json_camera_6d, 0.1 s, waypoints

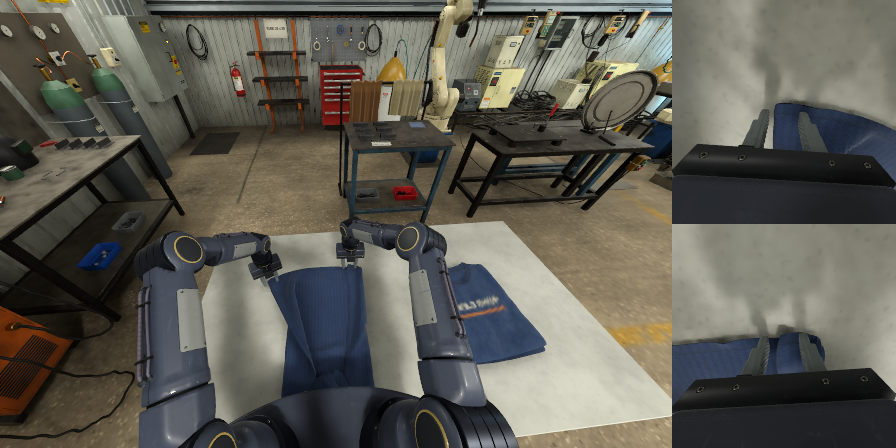R 57 175 962, 0 73 69, 100 -3 3, 39. L -265 229 908, 0 73 68, 87 -34 36, 38. Base. Camera 1606, 0 -73 -68
{"right": {"position": [0.057, 0.175, 0.962], "rotation": [-0.047, -0.685, 0.727, 0.999, -0.034, 0.032], "gripper": 0.039}, "left": {"position": [-0.265, 0.229, 0.908], "rotation": [-0.496, -0.589, 0.638, 0.868, -0.339, 0.362], "gripper": 0.038}, "base": [0.000, 0.000, 0.000]}

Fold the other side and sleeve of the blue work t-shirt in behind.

{"right": {"position": [0.057, 0.179, 0.965], "rotation": [-0.055, -0.692, 0.720, 0.998, -0.038, 0.040], "gripper": 0.039}, "left": {"position": [-0.265, 0.233, 0.911], "rotation": [-0.496, -0.590, 0.637, 0.868, -0.339, 0.361], "gripper": 0.038}, "base": [0.001, 0.000, 0.000]}
